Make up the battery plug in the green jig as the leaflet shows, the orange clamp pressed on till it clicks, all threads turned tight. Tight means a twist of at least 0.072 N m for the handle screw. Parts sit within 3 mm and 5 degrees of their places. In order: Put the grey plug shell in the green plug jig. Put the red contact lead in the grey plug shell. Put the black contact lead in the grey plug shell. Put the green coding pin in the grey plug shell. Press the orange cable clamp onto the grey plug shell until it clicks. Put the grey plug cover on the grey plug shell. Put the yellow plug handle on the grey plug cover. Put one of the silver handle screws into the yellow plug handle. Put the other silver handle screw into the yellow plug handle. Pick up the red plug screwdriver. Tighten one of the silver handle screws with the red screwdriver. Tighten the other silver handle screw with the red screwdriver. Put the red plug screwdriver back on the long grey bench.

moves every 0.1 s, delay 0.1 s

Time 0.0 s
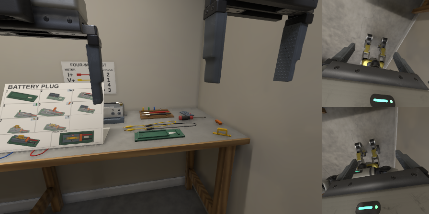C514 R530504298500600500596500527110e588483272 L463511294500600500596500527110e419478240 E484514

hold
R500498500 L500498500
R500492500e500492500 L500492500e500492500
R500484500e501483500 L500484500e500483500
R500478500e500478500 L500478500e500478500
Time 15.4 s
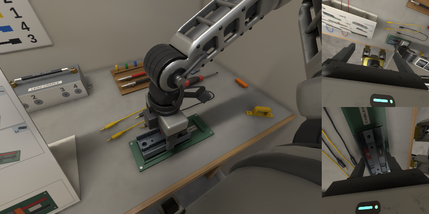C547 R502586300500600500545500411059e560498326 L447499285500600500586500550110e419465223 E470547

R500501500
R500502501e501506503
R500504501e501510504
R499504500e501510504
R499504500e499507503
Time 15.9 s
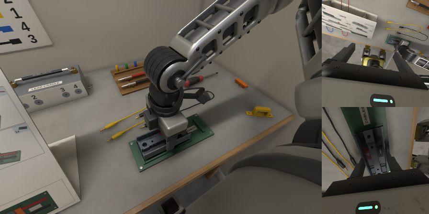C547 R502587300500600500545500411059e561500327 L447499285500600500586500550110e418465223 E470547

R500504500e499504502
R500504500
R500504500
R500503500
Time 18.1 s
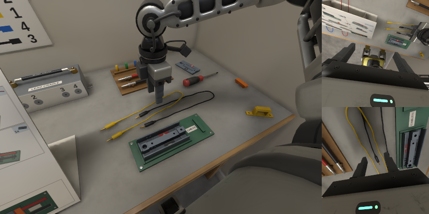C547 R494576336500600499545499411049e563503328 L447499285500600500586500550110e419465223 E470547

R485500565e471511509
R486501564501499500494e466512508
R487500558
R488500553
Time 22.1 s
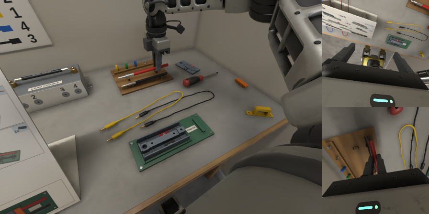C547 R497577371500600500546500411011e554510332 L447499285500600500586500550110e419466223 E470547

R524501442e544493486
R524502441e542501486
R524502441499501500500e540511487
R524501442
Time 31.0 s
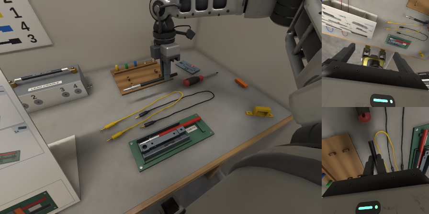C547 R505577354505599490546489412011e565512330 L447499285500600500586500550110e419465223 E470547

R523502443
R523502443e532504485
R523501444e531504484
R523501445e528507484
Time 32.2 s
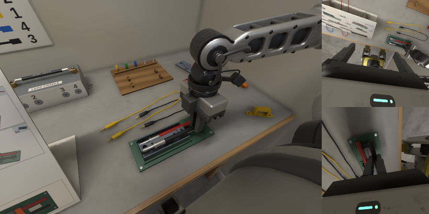C547 R525584307505599489544488411011e593518317 L447499285500600500586500550110e418465223 E470547

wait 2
R500501500
R499503500
R499504500
R499505501
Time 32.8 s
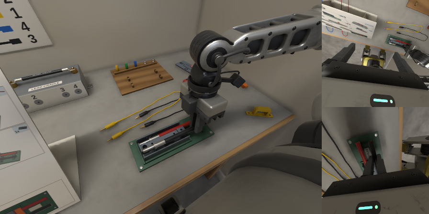C547 R525585307505599489544488411011e593519317 L447499285500600500586500550110e418465223 E470547

R500505501
R500505500
R500506499
R500506500
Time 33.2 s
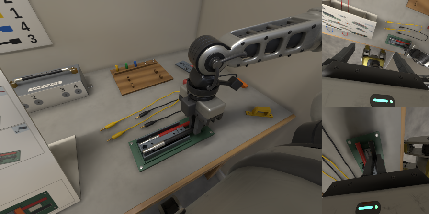C547 R524587307505599489544488411011e592519318 L447499285500600500586500550110e418465223 E470547

R500505500
R500505500
R500505500
R500505500
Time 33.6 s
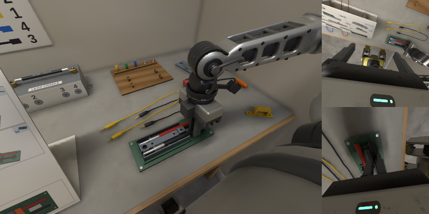C547 R524589307505599489544488411011e592520318 L447499285500600500586500550110e418465223 E470547

R499504500
hold
hold
R500500500500500500512
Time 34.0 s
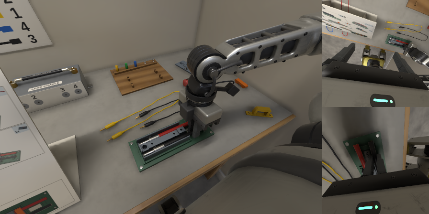C547 R524591307505599489545488411011e592520319 L447499285500600500586500550110e418465223 E470547

hold
hold
hold
hold
R500488500
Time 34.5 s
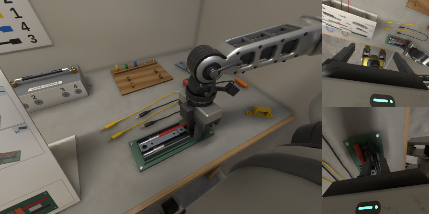C547 R524591307505599489545488411023e592520319 L447499285500600500586500550110e418465223 E470547

R498475502500501501500
R490470513500506502500
R480472526500513503503
R470481537499520505500e485485508
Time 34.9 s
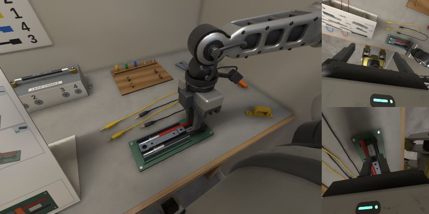C547 R521581311502599489539489409024e592518318 L447499285500600500586500550110e418465223 E470547

R464490545500524507500
R461495550501525507500
R461497551501526507500
R461497551502526507500e472493513
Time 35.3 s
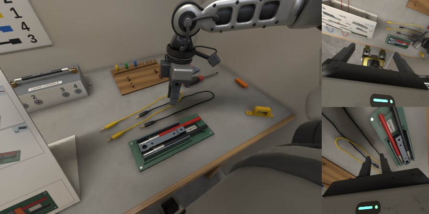C547 R506576330489599490505491401026e584513323 L447499285500600500586500550110e419465223 E470547

R461496552503526507503e470492512
R461496552504526507500e469494511
R462497552505526506500
R463497553506526506500
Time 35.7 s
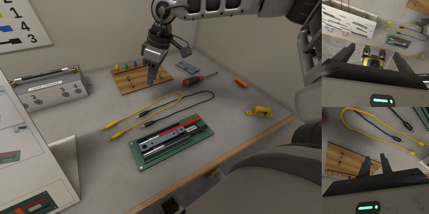C547 R489574353478598501468494406029e571510328 L447498285500600500586500550110e419465223 E470547

R463496553506526505500
R463496553506526505500
R463497553506526504503
R465497552507526503500e446503501
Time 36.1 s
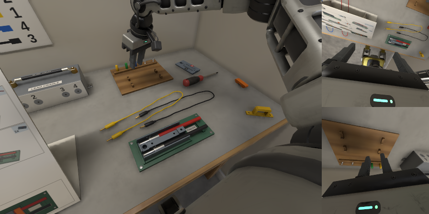C547 R473572376475595518434497425031e553510332 L447498285500600500586500550110e419465223 E470547

R467498549507525503500e443506497
R474503540506520502500
R482510529505514501500
R491510516
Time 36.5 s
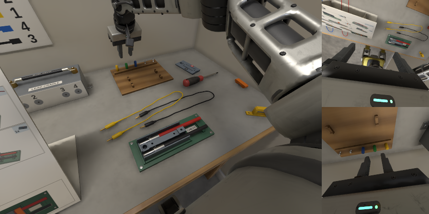C547 R460572394480592533414499450032e530514331 L447499285500600500586500550110e419465223 E470547

R497508505502503500500
R499505501501501500500
hold
hold
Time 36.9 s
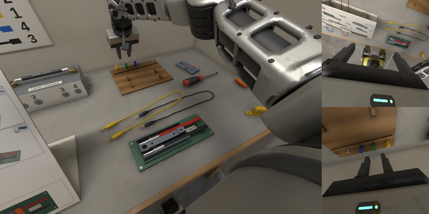C547 R459575397481591536411500454032e524517331 L447499285500600500586500550110e419465223 E470547

hold
R501500500
hold
hold
hold
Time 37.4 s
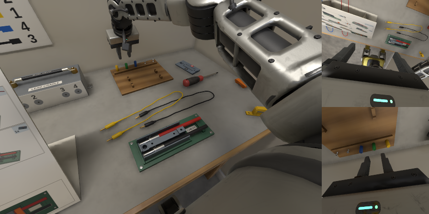C547 R459575397481591536412500453032e524517331 L447499285500600500586500550110e419465223 E470547

R500509500500500500496
R501518500500501500500
R501522500
R500520500
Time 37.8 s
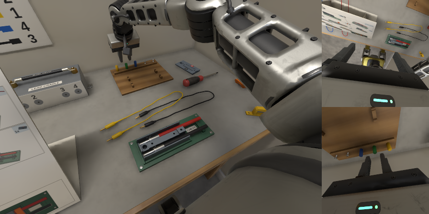C547 R459580397481591536411500454028e524519331 L447499285500600500586500550110e419465223 E470547

R500514500
R500507500
hold
hold
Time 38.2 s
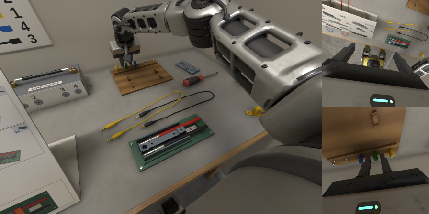C547 R459585397481591536411500454028e523522331 L447499285500600500586500550110e419465223 E470547

R500500500500500500472
hold
hold
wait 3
R500487500
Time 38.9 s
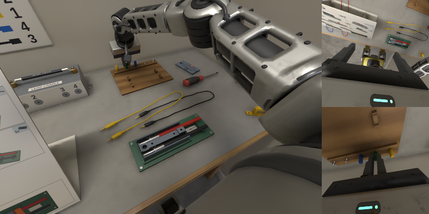C547 R459585397481591536411500454011e523522331 L447499285500600500586500550110e419465223 E470547

R500474498500498500500
R502467488500489500500
R504469476500479500500
R507481466500471500500
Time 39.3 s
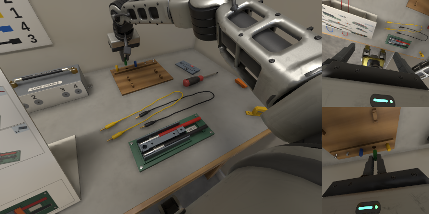C547 R459576395479591535415500448011e527517331 L447499285500600500586500550110e419465223 E470547

R509494459499465500500
R509500456499463500500
R509500456499462500500
R509500455500462500500
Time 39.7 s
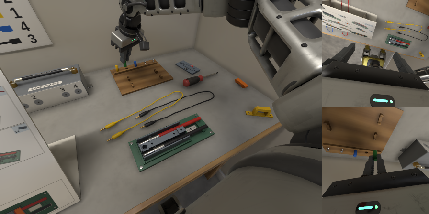C547 R463571378465591521449500414011e545513333 L447499285500600500586500550110e418465223 E470547

R510501455500462500500e525505499
R511501455499463500500e520505499
R511500455499463500500e516506499
R512501455499462500500e513507499
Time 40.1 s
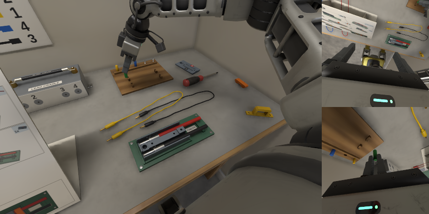C547 R467571359459591500502501400011e556515333 L447499285500600500586500550110e418465223 E470547

R513501456499462500500
R513501456500463499500
R513501456500463499500
R514500457500462500500
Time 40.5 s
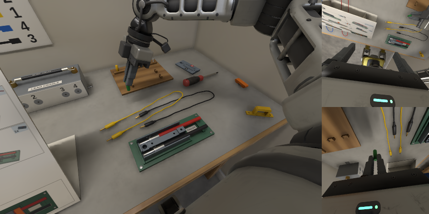C547 R472571340466591478556500417011e561517332 L447498285500600500586500550110e419465223 E470547

R514500457499462500500
R515500458499463500500e493498501
R515500458500463500500
R515500459500463500500
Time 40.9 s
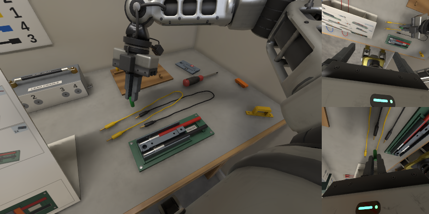C547 R479571321483591463592500460011e559518333 L447498285500600500586500550110e419465223 E470547

R514500460500463499500
R514500461500464499500
R514502463500466500500
R512508470499472500500e484500501
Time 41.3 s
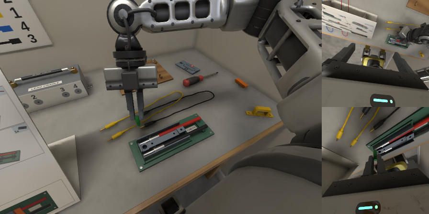C547 R485571303506591460599500515011e553518334 L447499285500600500586500550110e419465223 E470547

R508513479499480500500
R504512489500490500500
R501508497500497500500
R500504500
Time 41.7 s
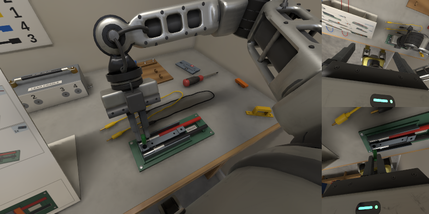C547 R489575294518591464589500545011e548519334 L447498285500600500586500550110e419465223 E470547

R500502501500500500500
hold
R500500500
hold
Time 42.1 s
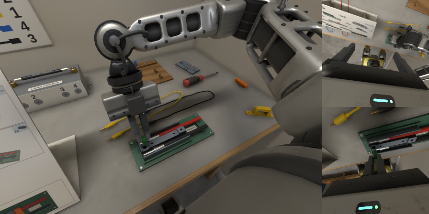C547 R489576294519591464589500545011e548520334 L447498285500600500586500550110e419465223 E470547

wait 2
R500501500
R499503500
R499505500
R500505500
R500505500
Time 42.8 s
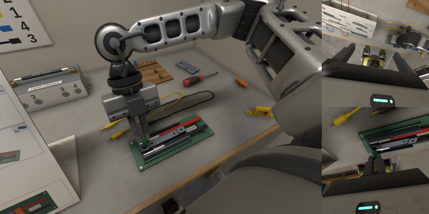C547 R489577294519591464589500545011e547520334 L447498285500600500586500550110e419465223 E470547

R500505500
R500505500
R500505500
R500505500
